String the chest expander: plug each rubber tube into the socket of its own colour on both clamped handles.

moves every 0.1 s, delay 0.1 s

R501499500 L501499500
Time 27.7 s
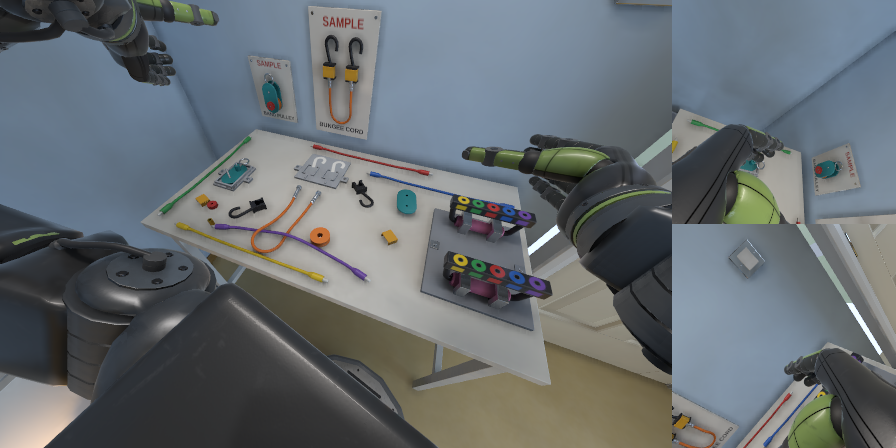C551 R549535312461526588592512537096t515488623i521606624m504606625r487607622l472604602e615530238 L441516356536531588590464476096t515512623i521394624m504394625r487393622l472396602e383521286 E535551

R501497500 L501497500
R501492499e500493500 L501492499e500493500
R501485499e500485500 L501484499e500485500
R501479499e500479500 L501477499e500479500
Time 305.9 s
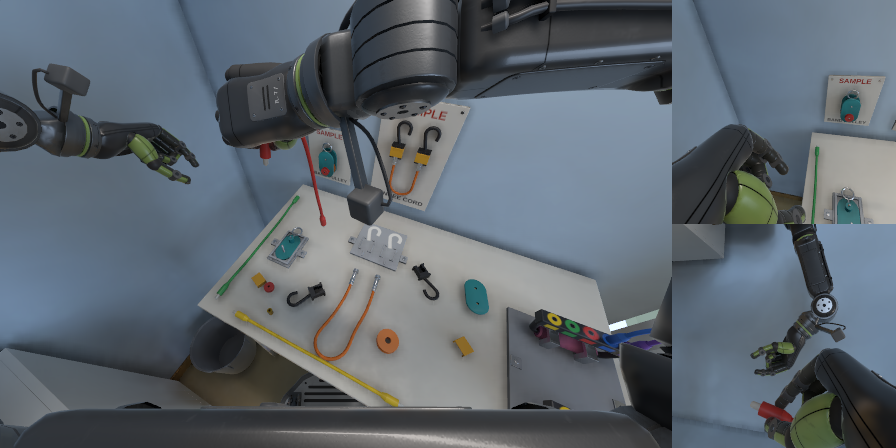C550 R468538321475565572404491475004t518533625i516558626m507545563r490543555l478541550e582505296 L422566344550587504508500400022t515479624i515427625m506457574r490460566l478461560e365547253 E500550

R478497488505493495500
R486498491504495496500t499513496
R494499495
R499499498
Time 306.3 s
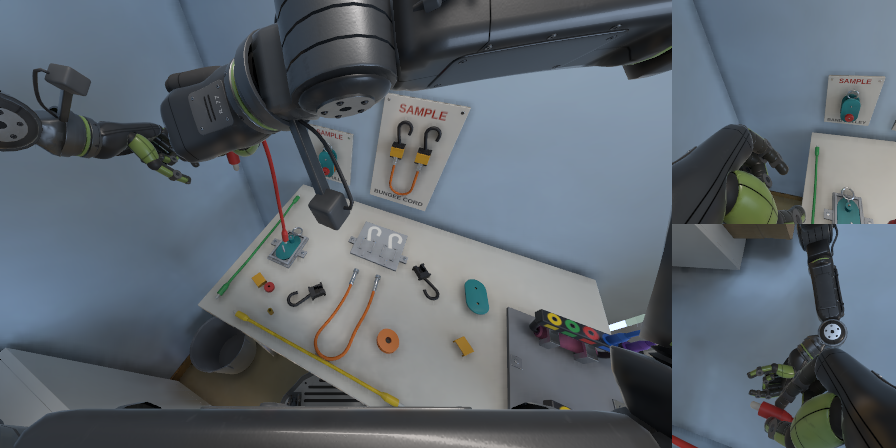C550 R459538317474562574406500466004t517533624i516558626m507545563r490543555l478541550e570499296 L423566344550587504508500400022t515479624i515427625m506457574r490460566l478461560e365547253 E500550

hold
hold
hold
hold
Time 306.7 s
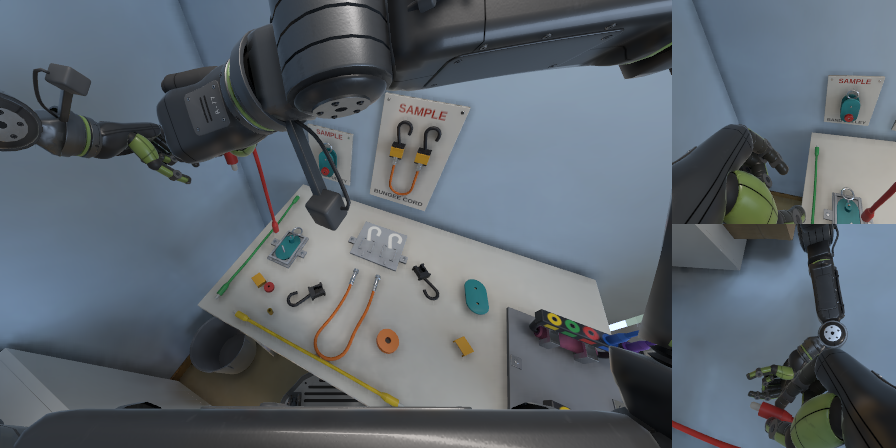C550 R459538317473562574406500466004t517533624i516558626m507545563r490543555l478541550e570499296 L423566344550587504508500400022t515479624i515427625m506457574r490460566l478461560e365547253 E500550

hold
hold
hold
B500500499
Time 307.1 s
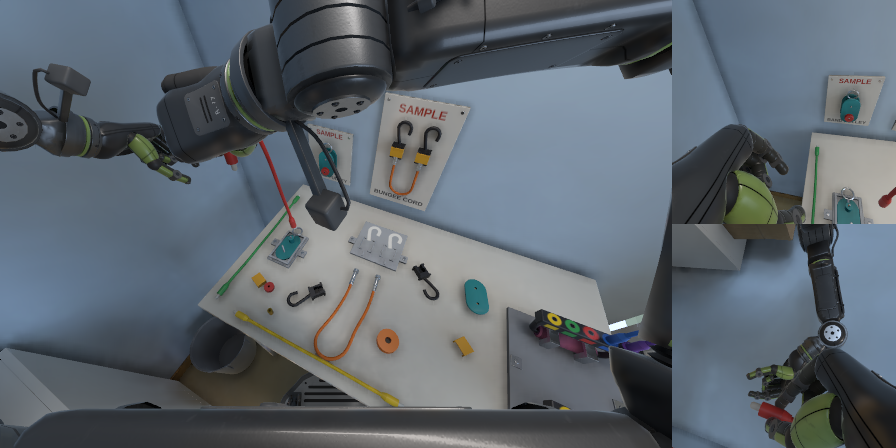C550 R459538317473562574406500466004t517533624i516558626m507545563r490543555l478541550e570499296 L422566344550587504508500400022t515479624i515427625m506457574r490460566l478461560e365547253 E500550

B497498494
B493496484
B489493474
B485491464
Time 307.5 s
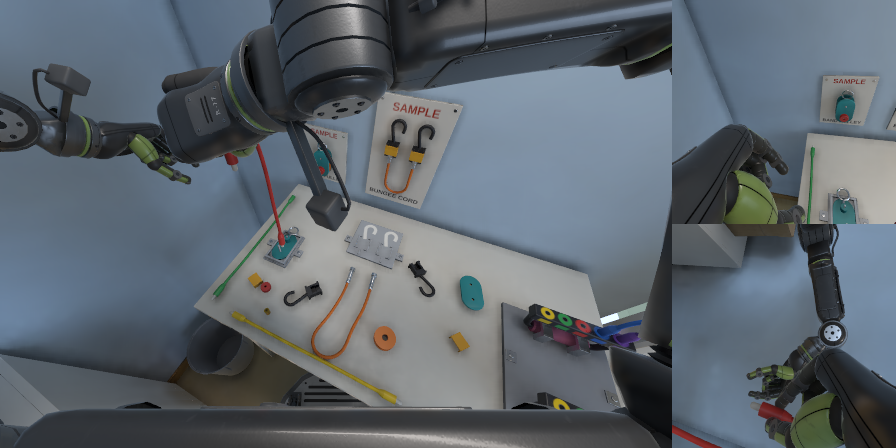C550 R459538317474562574406500466004t517533624i516558626m507545563r490543555l478541550e571499296 L423567344550586504508500400022t515479624i515427625m506457574r490460566l478461560e366547252 E500550

R503498497 B481488456
B478487447
B475485440
B471484433
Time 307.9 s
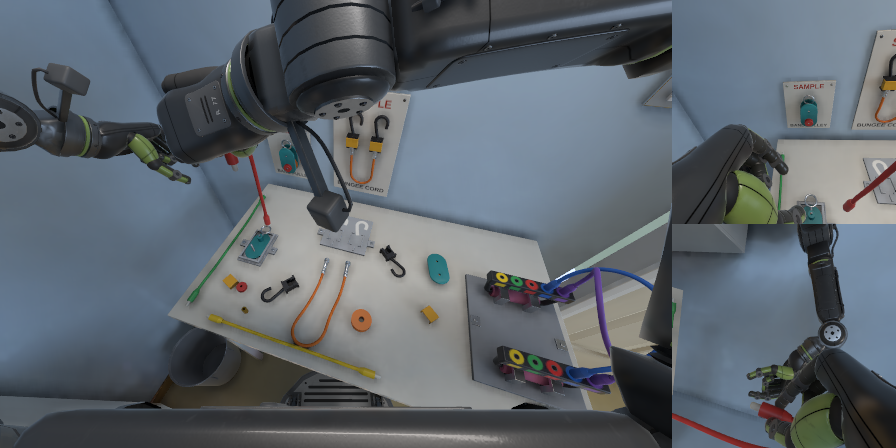C550 R459538317473562574406500466004t517533624i516558626m507545563r490543555l478541550e568499299 L423566344550587504508500400022t515479624i515427625m506457574r490460566l478461560e364547251 E500550

B469483428
B467482423
B466481420
B465480419
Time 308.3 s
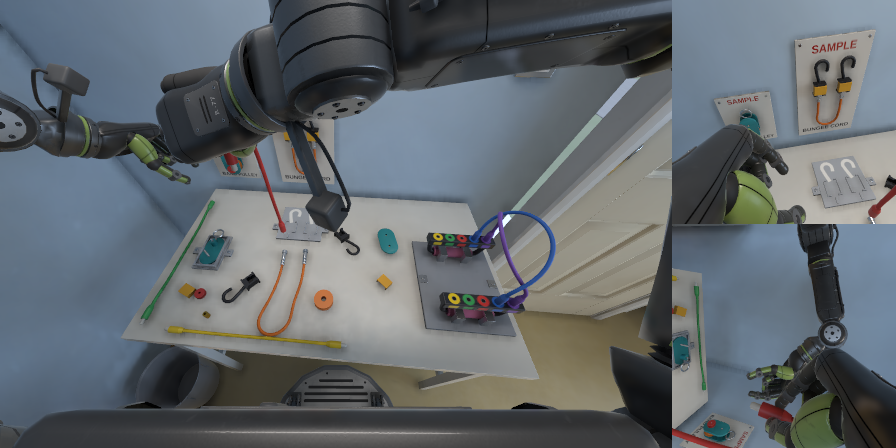C550 R459538317473562574406500466004t517533624i516558626m507545563r490543555l478541550e570499296 L423566344550587504508500400022t515479624i515427625m506457574r490460566l478461560e365547253 E500550

B465480418
B465481420
B466482422
B468482425
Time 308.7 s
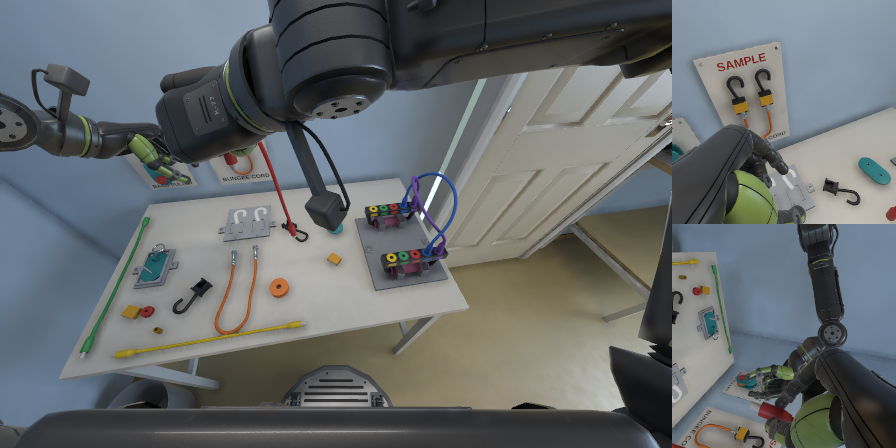C550 R459538317473562574406500466004t517533624i516558626m507545563r490543555l478541550e569499296 L422566344550587504508500400022t515479624i515427625m506457574r490460566l478461560e365547253 E500550

B470483428
B472484434
B475486441
B479487449
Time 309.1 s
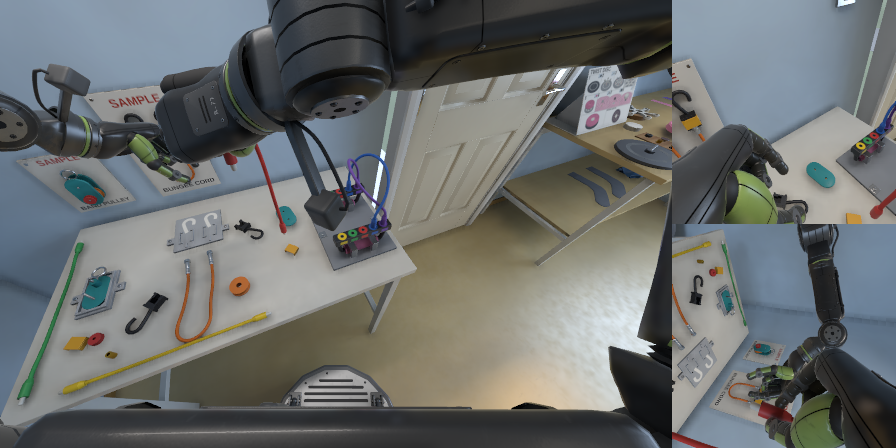C550 R459538317473562574406500466004t517533624i516558626m507545563r490543555l478541550e567499299 L422566344550587504508500400022t515479624i515427625m506457574r490460566l478461560e363547251 E500550

B482489457
B486491467
B490494476
B494497486
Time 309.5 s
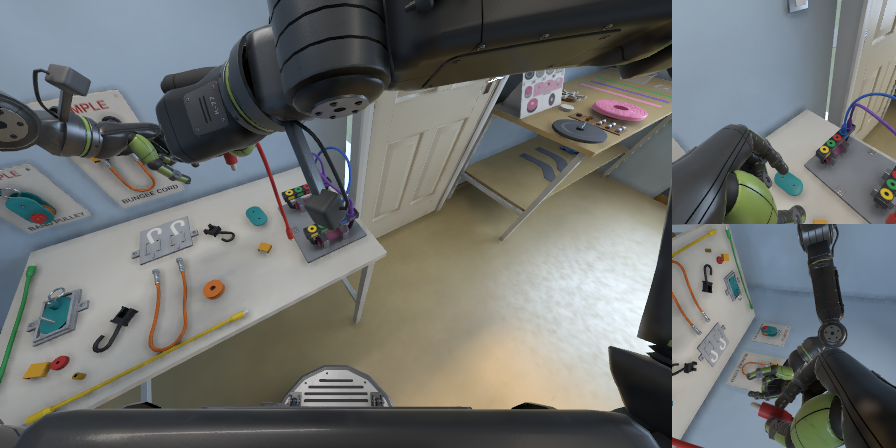C550 R458538317473562574406500466004t517533624i516558626m507545563r490543555l478541550e569499297 L422566344550587504508500400022t515479624i515427625m506457574r490460566l478461560e365547254 E500550

hold
hold
hold
hold
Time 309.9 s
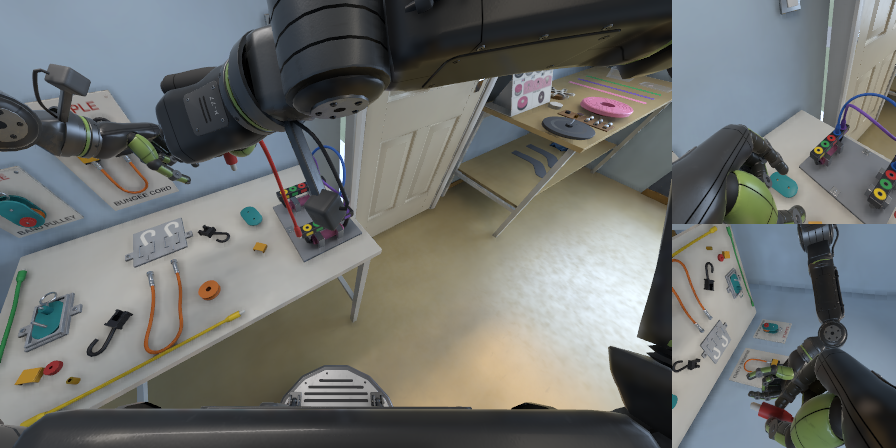C550 R459538317473562574406500466004t517533624i516558626m507545563r490543555l478541550e570499296 L422567344550587504508500400022t515479624i515427625m506457574r490460566l478461560e365547253 E500550

hold
hold
hold
hold
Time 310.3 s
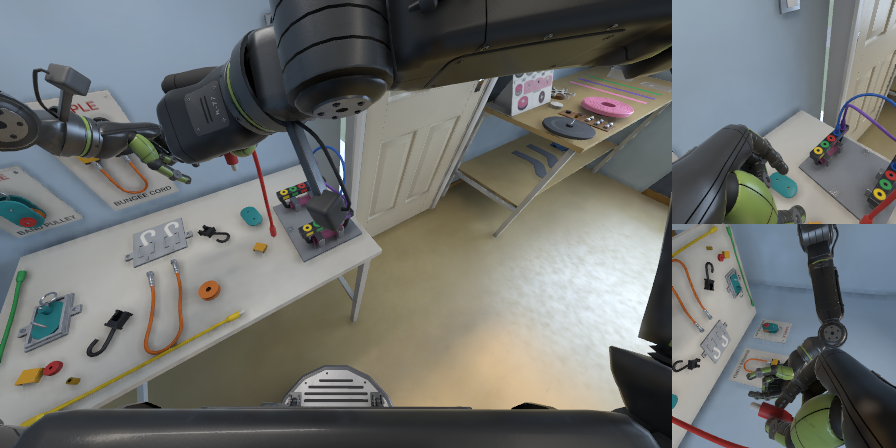C550 R459538317473562574406500466004t517533624i516558626m507545563r490543555l478541550e570499296 L423566344550587504508500400022t515479624i515427625m506457574r490460566l478461560e365547253 E500550

hold
R501503498500498500500 L500515495500500501500
R500507497500496500500 L500531491500501503500
R499512497500494500500 L500537490500501504500
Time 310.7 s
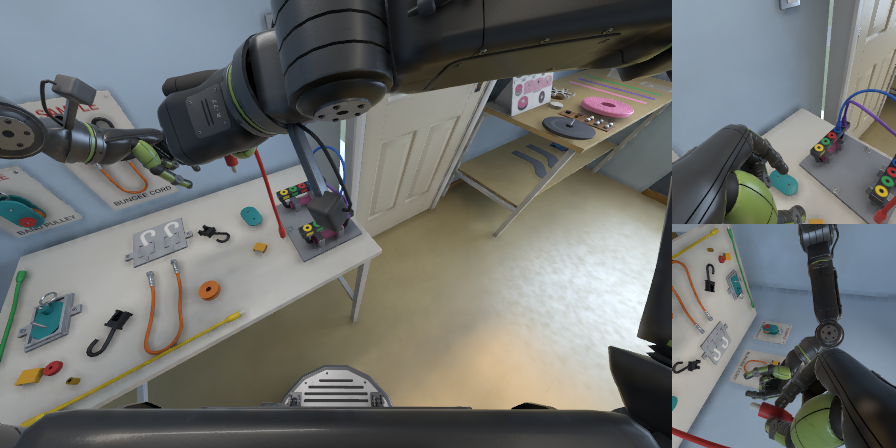C550 R459540317471562573407500464004t517533624i516558626m507545563r490543555l478541550e570501297 L422573342548588504508500400022t515479624i515427625m506457574r490460566l478461560e365548250 E500550

R498515497501492500500 L499537490500500503500
R497520497501491500500 L499538490500500503500
R497523497500491500500 L500537490500501503500
R498525497500492500500 L499537490500501503500
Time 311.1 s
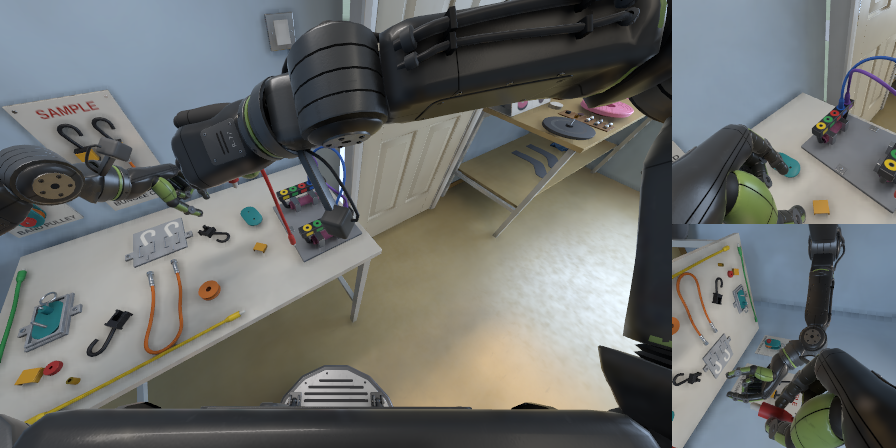C550 R457548316463562569412500452004t517533624i516558626m507545563r490543555l478541550e571507302 L421590339544590503507500400022t515479624i515427625m506457574r490460566l478461560e364549246 E500550

R498524497500493500500 L499538490500501503500
R499520498500496500500 L500536490500501504500
R500516499 L500536491
R501511499 L503535492499500503500
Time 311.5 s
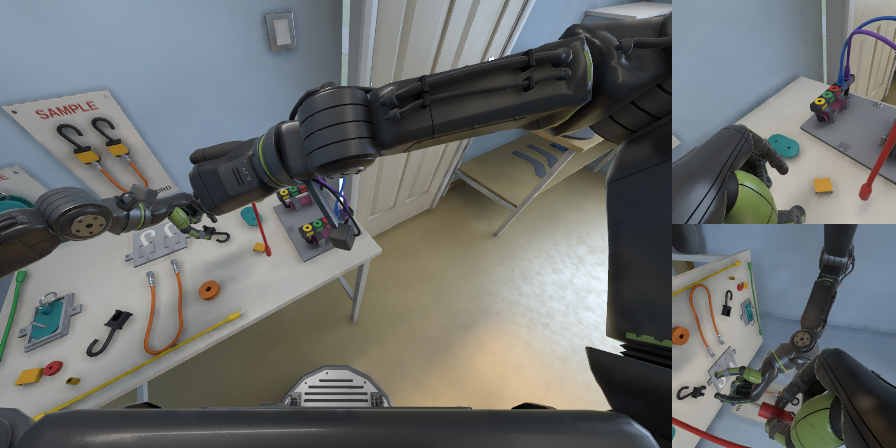C550 R455556315458562567415500447004t517533624i516558626m507545563r490543555l478541550e571512305 L421604335541591503505500400022t515479624i515427625m506457574r490460566l478461560e364549244 E500550

R502509498 L506534493
R502509498500499500500 L510531495500500502500
R501510499 L512529496
R501510500 L516525497500500501500
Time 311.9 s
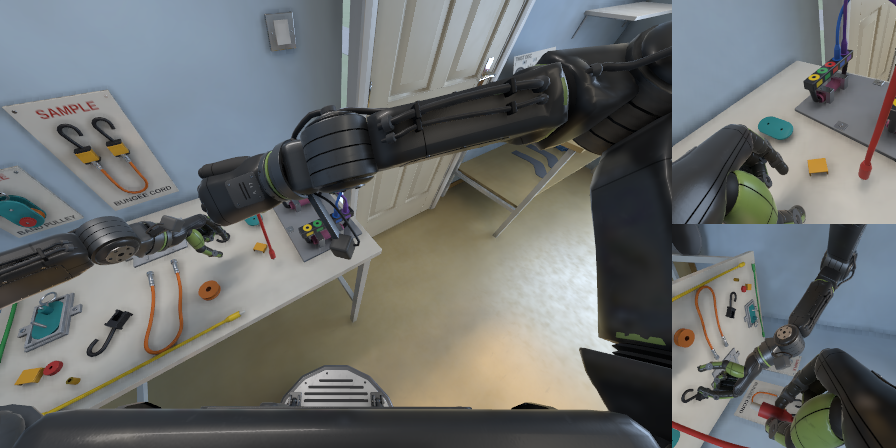C550 R456561315457562566416500446004t517533624i516558626m507545563r490543555l478541550e571516307 L423619333538592502505500400022t515479624i515427625m506457574r490460566l478461560e364552246 E500550

R501510499 L518523498
R501510499e498507503 L519521499
R501509498e498507503 L518519500e505511516
R501505498e498505502 L512511500
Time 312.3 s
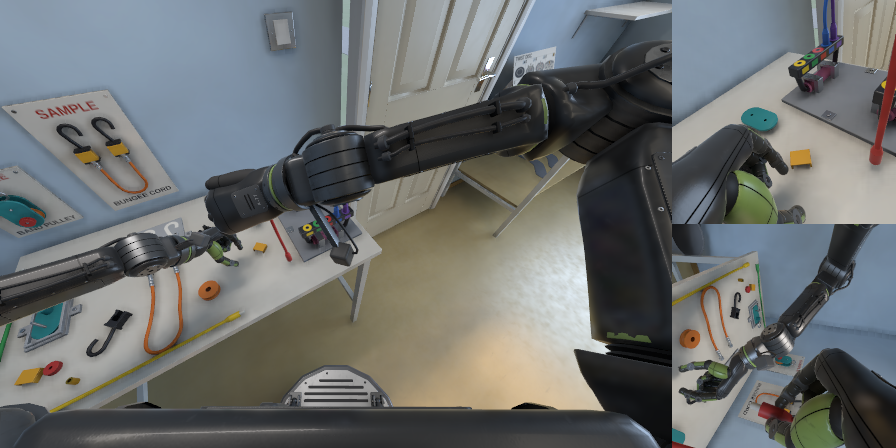C550 R455566315457562566416500446004t517533624i516558626m507545563r490543555l478541550e570521308 L431630332538593502505500400022t515479624i515427625m506457574r490460566l478461560e366559254 E500550

Re499502501 L505502500
hold
hold
hold
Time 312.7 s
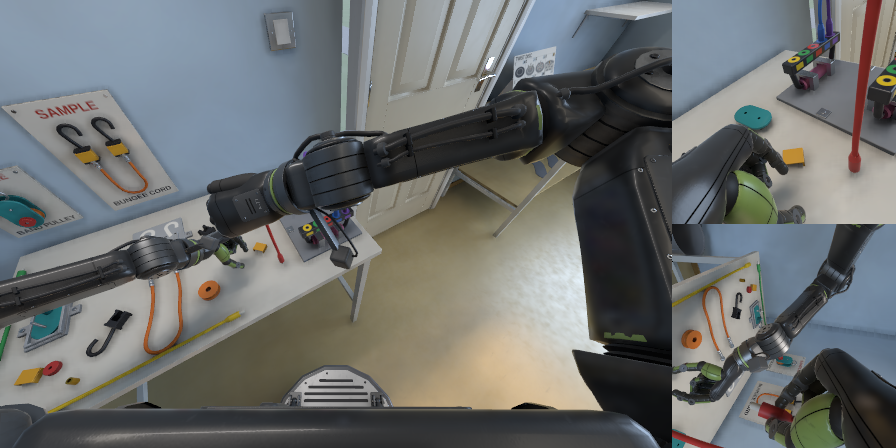C550 R455567315457562566416500446004t517533624i516558626m507545563r490543555l478541550e570521309 L432631332538593502505500400022t515479624i515427625m506457574r490460566l478461560e366559255 E500550

hold
L512503503500500499500t500496500i500505500
L523507505500500498500i500504499
L529510506499501497500t501488498i501512498m500500498r500500498l501499498
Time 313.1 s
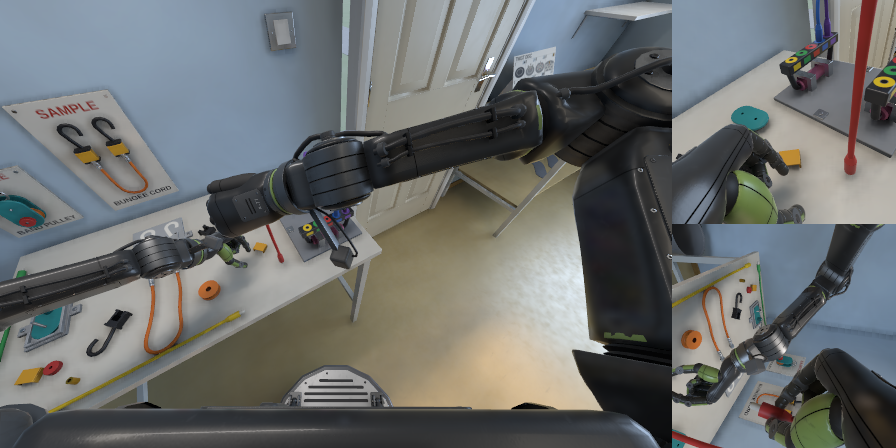C550 R455567315457562566416500446004t517533624i516558626m507545563r490543555l478541550e570521309 L435632333539592502505500400019t515477624i515430626m506457574r490460566l478461560e367560256 E500550

L528509506499500497500t500497499i500504499m500499500r500501500l501500500
L527508506500500497500t500490498i501511498m500500498r500500498l500500498
L524506504500500498500t499504501i499496501m500500502r500500501l500500501
L521504502500500499500
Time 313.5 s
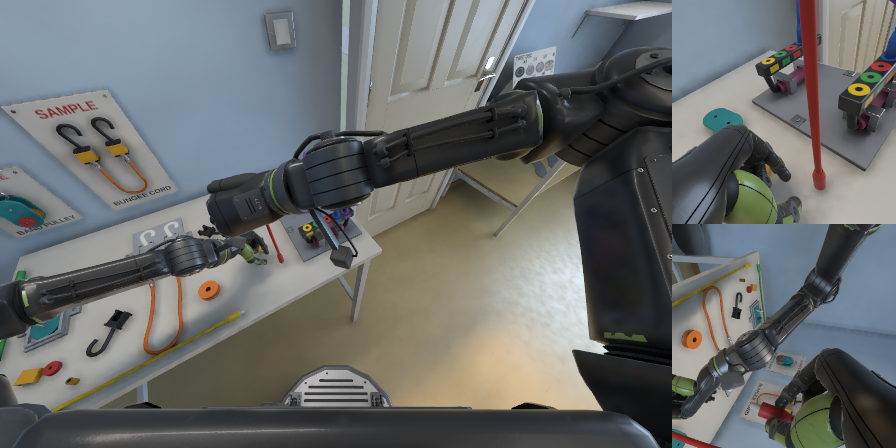C550 R455567315457562566416500446004t517533624i516558626m507545563r490543555l478541550e570521308 L448637336543590500505498400006t515468623i516439624m506457573r490460565l479461559e372569265 E500550

L519502501
L518501500
L517501500
L511500500
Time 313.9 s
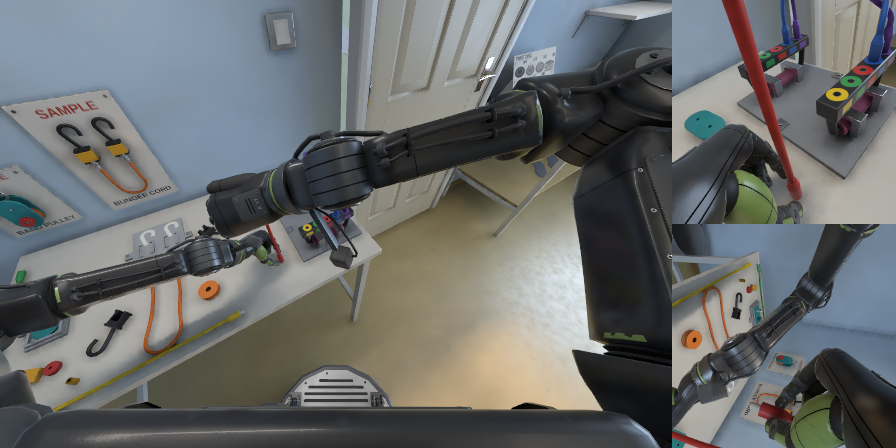C550 R455567315457562566416500446004t517533624i516558626m507545563r490543555l478541550e570521308 L456638337543590501505498400014t515474624i515433625m506456575r490460566l479461560e375573269 E500550

L504499499
hold
hold
L498499500t500495500i500504500
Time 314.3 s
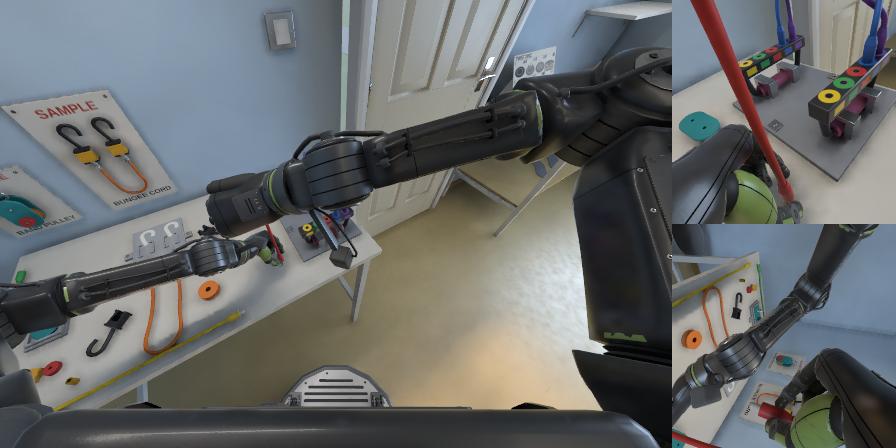C550 R455567315457562566416500446004t517533624i516558626m507545563r490543555l478541550e570521308 L456638337543590501505498400014t515474624i515433625m506456575r490460566l479461560e376574270 E500550

L496499501
Lt500495500i500504500
Lt500496500i500504500
Lt500497500i500504500
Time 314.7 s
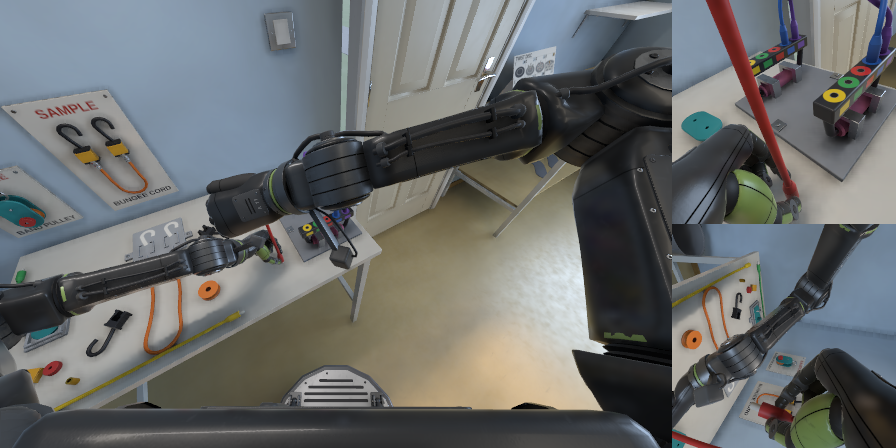C550 R455567315457562566416500446004t517533624i516558626m507545563r490543555l478541550e570521308 L455638337543590501505498400007t515469624i515437625m506456575r490460566l479461560e375573269 E500550

L501499499t500496500i500505500
Lt501500500i500501500
Lt501487496i502513496m500500498r500500499l500500499
Rt501513496i502489496 Lt503475490i505525489m500500497r500500497l500500497
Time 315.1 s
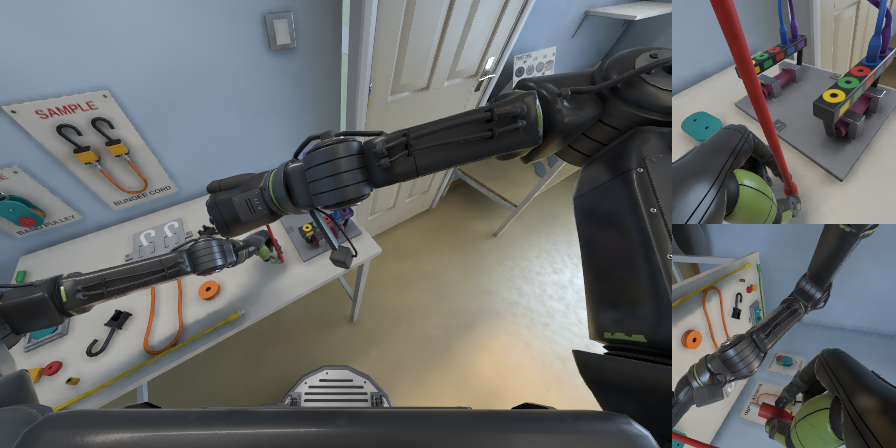C550 R455567315457562566416500446004t517533624i516558626m507545563r490543555l478541550e570521308 L455638337543590501505498400005t515468625i515439626m506456575r490460566l479461560e375573269 E500550

Lt504467484i507532483m500500497l501500497
Lm500500497r500500497
Lt504467484i507532483m500500497r500500497l501499498
Lt503471487i506529485m500500497l501500498
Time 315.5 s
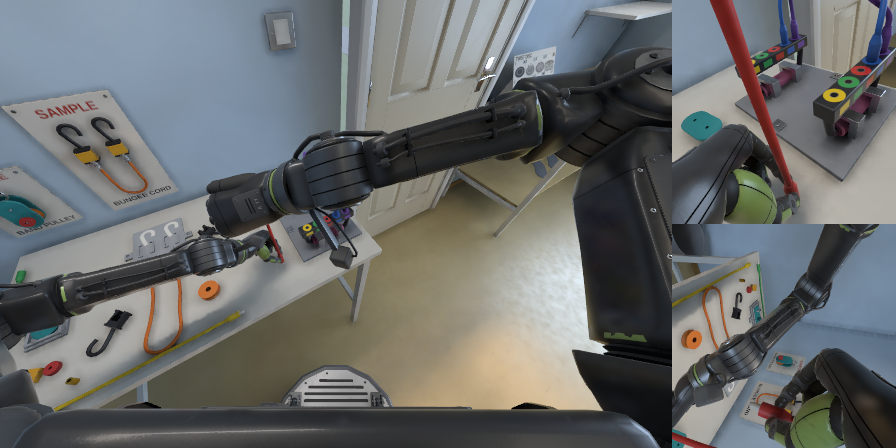C550 R455567315457562566416500446004t518533624i516558626m507545563r490543555l478541550e570521308 L455638337543590501505498400001t515465624i516441625m506456570r490460562l479460556e375573269 E500550

Lt502478492i504522491m500500497r500500497l500500498
Lt501485495i503515494m500500497l500500498
Lm500500497r500499497l500500498
Lm500500497l500499498
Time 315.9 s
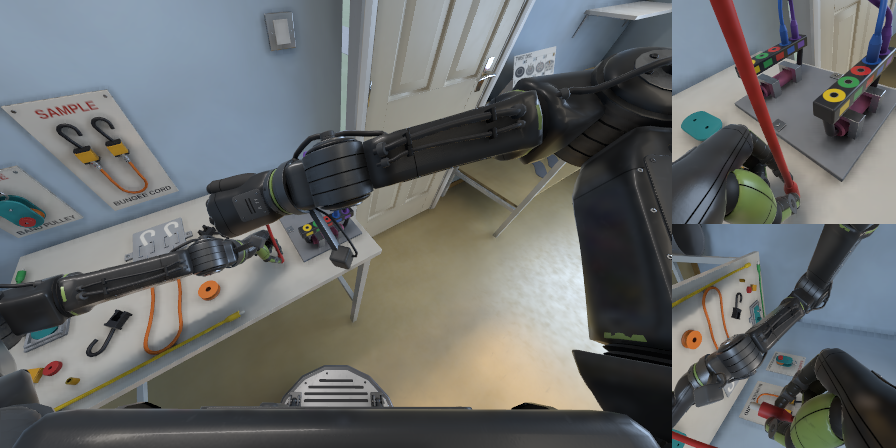C550 R455567315457562566416500446004t518533624i516558626m507545563r490543555l478541550e570521308 L455638337543590501505498400003t515466624i517441625m506456567r490460559l479460554e375573269 E500550

Lm500500497r500499498l500499498
hold
Lt503484495m500499498r500499499l500499499
R507499501500502500500 L502494503500499500500
R516499505500505500500 L502486508500498500500
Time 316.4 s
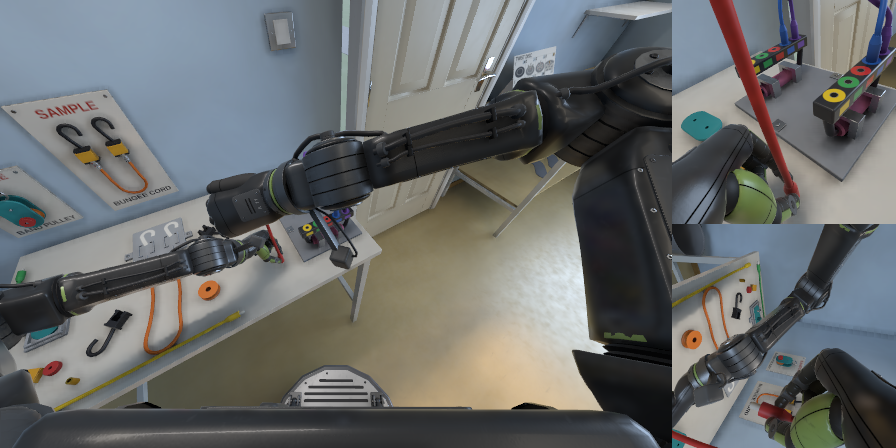C550 R456567315458562566416500446004t518533624i516558626m507545563r490543555l478541550e570521308 L455638337543590501505498400003t515466624i517441625m506455563r490458557l478459552e376573270 E500550

R529500511500508500500 L503475514500497501500r499499499e503491511
R541500516501511500500 L504465520500495502500e504487516
R546502519501513500500 L504459525500494502500e506487518
R546505521500514500500 L504458526500494501500e508488519
